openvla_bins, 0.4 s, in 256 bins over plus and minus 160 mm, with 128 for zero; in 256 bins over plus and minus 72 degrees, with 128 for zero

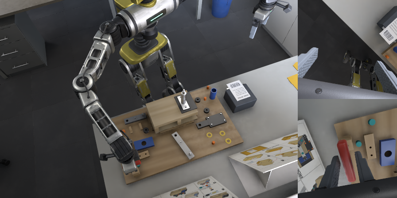R -73 278 960, 10 53 84, -30 -79 53, 30. L 527 -340 1101, 11 54 84, -66 67 -34, 110. Base. Camera 1109, -10 -53 -84

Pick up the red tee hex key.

129 134 136 128 128 128 69 128 128 128 128 128 128 255 128 128 128
